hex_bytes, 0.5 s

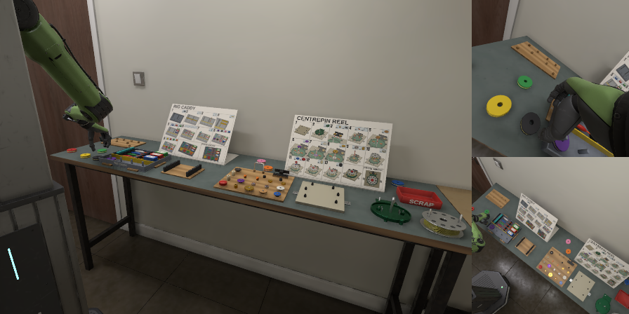R -685 388 1236, 1 100 0, 37 0 93, 59, tips 15 10 125, 24 84 125, 6 84 126, -10 40 66. Base. Camera 455, 1 32 95, 100 -3 0

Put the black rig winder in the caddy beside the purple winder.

8A979E8B4806819620627800800800800800800800800800800800800800800800
